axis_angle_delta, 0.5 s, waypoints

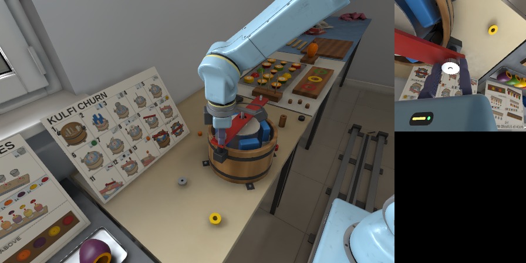R 475 34 200, 0 0 -100, -62 79 0, 36. Base. Camera 243 393 564, 52 -59 -62, -78 -62 -6

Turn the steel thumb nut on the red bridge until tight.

position: -0.7 -1.6 0.0; rotation: 0.00 0.00 1.00 59.4
base: 0.0 0.0 0.0
